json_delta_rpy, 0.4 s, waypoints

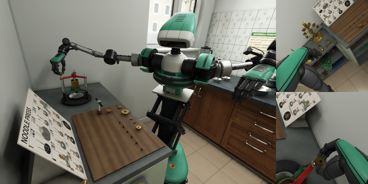R 518 -655 250, 0 0 -100, 97 26 0, 21, tips 15 29 124, 25 66 125, 5 64 125, -10 43 56, -22 42 50. L 322 411 321, 1 0 -100, -87 50 -1, 96, tips 15 12 123, 21 -106 124, 4 -106 125, -13 -107 122, -28 -104 102. Base. Camera 1003 339 539, -77 -51 -39, -57 82 5

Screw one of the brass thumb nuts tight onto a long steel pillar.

{"right": {"position": {"x": -0.8, "y": -0.2, "z": -4.4}, "grip": 0.07, "thumb": {"thumb_x": 1.3, "thumb_y": 12.2, "thumb_z": -3.1}, "index": {"index_x": -1.0, "index_y": -6.8, "index_z": -1.9}, "middle": {"middle_x": 0.8, "middle_y": -4.9, "middle_z": -2.0}, "ring": {"ring_x": -0.1, "ring_y": 0.2, "ring_z": -0.1}, "little": {"little_x": 0.4, "little_y": 0.0, "little_z": -0.1}}, "left": {"position": {"x": -0.1, "y": 0.1, "z": 0.0}}}
